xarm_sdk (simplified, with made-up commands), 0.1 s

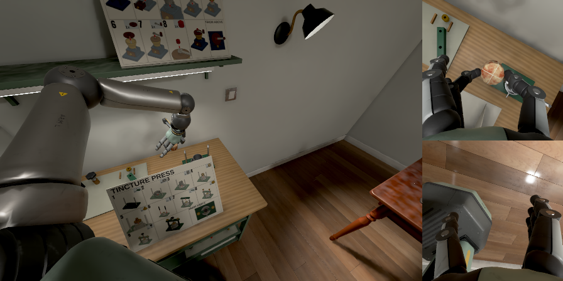R 67 -351 461, 9 -12 -99, -43 -90 7, 126, tips 0 -75 145, 23 74 147, 0 74 147, -23 74 147. L 586 413 1079, 19 45 -87, 92 -40 0, 40, tips 0 30 145, 23 -82 143, 0 -28 146, -23 -87 141. Base. Head 20 41. Camera 133 30 1585, 71 26 -65, 35 -94 0
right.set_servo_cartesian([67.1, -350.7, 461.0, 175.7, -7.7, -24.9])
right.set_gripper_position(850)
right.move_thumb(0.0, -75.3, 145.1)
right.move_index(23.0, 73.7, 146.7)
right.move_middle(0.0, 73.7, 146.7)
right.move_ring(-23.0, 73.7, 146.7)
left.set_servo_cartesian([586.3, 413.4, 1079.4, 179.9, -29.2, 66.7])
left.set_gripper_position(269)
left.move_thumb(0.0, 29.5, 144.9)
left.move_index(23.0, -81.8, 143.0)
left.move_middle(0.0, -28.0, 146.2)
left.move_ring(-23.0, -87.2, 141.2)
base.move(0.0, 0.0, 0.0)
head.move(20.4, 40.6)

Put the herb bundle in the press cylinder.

right.set_servo_cartesian([66.8, -350.5, 461.0, 175.7, -7.7, -24.9])
right.move_index(23.0, 73.6, 146.8)
right.move_middle(0.0, 73.6, 146.8)
right.move_ring(-23.0, 73.6, 146.8)
left.set_servo_cartesian([615.5, 371.5, 1083.4, 179.7, -27.4, 69.8])
left.set_gripper_position(168)
left.move_thumb(0.0, 24.0, 143.9)
left.move_index(23.0, -81.9, 142.9)
left.move_middle(0.0, -20.9, 144.6)
left.move_ring(-23.0, -91.2, 138.3)
base.move(0.0, 0.2, 0.0)
